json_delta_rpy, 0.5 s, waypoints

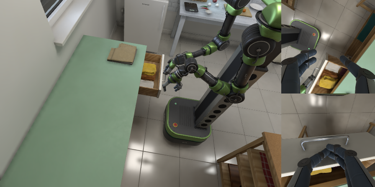R 378 -132 90, 39 17 -90, -10 98 15, 0, tips 0 -4 144, 12 4 146, -12 6 147. L 364 209 295, 0 0 -100, 94 34 0, 60, tips 0 39 146, 12 -38 147, -12 -38 147. Base. Camera 557 922 1190, 0 -58 -82, -99 -14 9

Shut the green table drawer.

{"right": {"position": {"x": 59.9, "y": 1.1, "z": 0.7}, "rotation": {"roll": -1.3, "pitch": -3.3, "yaw": -0.6}, "thumb": {"thumb_x": 0.0, "thumb_y": 1.6, "thumb_z": -0.7}, "index": {"index_x": 0.0, "index_y": -1.5, "index_z": -0.8}, "middle": {"middle_x": 0.0, "middle_y": -2.2, "middle_z": -0.8}}, "left": {"position": {"x": 0.4, "y": -0.1, "z": -0.2}, "rotation": {"roll": 0.0, "pitch": 0.1, "yaw": 0.0}, "grip": 0.48, "thumb": {"thumb_x": 0.0, "thumb_y": 0.3, "thumb_z": 0.0}, "index": {"index_x": 0.0, "index_y": -0.4, "index_z": 0.0}, "middle": {"middle_x": 0.0, "middle_y": -0.4, "middle_z": 0.0}}}
